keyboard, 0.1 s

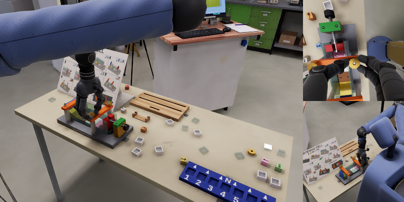R -255 591 836, -2 100 -2, -66 -3 -75, 21, tips 0 -22 176, 15 21 178, -15 21 178. Base. Camera 727, 1 53 85, 100 -2 0

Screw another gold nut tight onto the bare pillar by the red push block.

> d1 s1 e10 x15
